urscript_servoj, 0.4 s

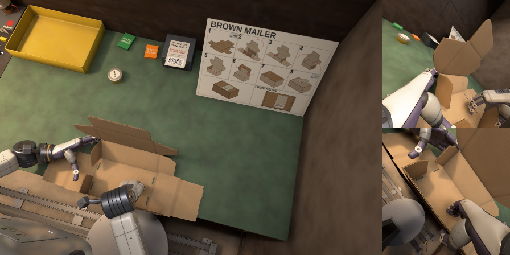R joints -23 12 -33 124 -6 -88 17, 219 -88 918, -42 -13 -90, 86 27 -44, 52, tips 15 29 120, 19 97 124, 5 95 125, -13 97 122, -28 97 106. L joints -5 37 -40 85 139 -39 -42, 328 73 931, -30 -92 -24, -95 30 3, 96, tips 15 37 106, 21 -130 107, 4 -130 108, -13 -131 104, -31 -125 83. Torso joints 926. Base. Camera 208 -292 1871, 32 7 -94, 25 -97 1
servoj([-0.4041, 0.2137, -0.5779, 2.1677, -0.1070, -1.5344, 0.2929]) # right
rq_move(117) # right
set_thumb([0.015, 0.029, 0.120]) # right
set_index([0.019, 0.097, 0.124]) # right
set_middle([0.005, 0.095, 0.125]) # right
set_ring([-0.013, 0.097, 0.122]) # right
set_little([-0.028, 0.097, 0.106]) # right
servoj([-0.0934, 0.6511, -0.6935, 1.4889, 2.4275, -0.6887, -0.7399]) # left
rq_move(0) # left
set_thumb([0.015, 0.037, 0.106]) # left
set_index([0.021, -0.130, 0.107]) # left
set_middle([0.004, -0.130, 0.108]) # left
set_ring([-0.013, -0.131, 0.104]) # left
set_little([-0.031, -0.125, 0.083]) # left
set_torso([0.926])
set_base([0.000, 0.000, 0.0000])

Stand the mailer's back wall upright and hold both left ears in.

servoj([-0.3950, 0.2101, -0.5713, 2.1444, -0.0900, -1.5480, 0.2867]) # right
rq_move(103) # right
set_thumb([0.015, 0.030, 0.120]) # right
set_index([0.018, 0.104, 0.122]) # right
set_middle([0.006, 0.099, 0.126]) # right
set_ring([-0.012, 0.097, 0.122]) # right
servoj([-0.2755, 0.6596, -0.6212, 1.6243, 2.4619, -0.5826, -0.8297]) # left
set_thumb([0.015, 0.037, 0.107]) # left
set_ring([-0.013, -0.131, 0.105]) # left
set_torso([0.925])
set_base([0.000, 0.000, -0.0003])
